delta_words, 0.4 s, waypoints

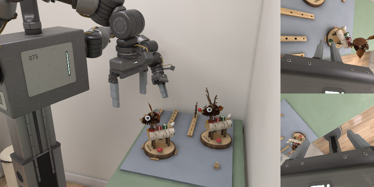R -35 308 723, 0 100 0, -63 0 -78, 110. L 125 571 1342, 25 82 -51, -48 -35 -80, 20. Base. Camera 1662, -1 38 92, 100 2 0

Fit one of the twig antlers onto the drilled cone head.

R right 1 down 1 tipaway 0 L right 65 down 25 away 44 tipaway 7 ccw 29 tipleft 17 B500500500
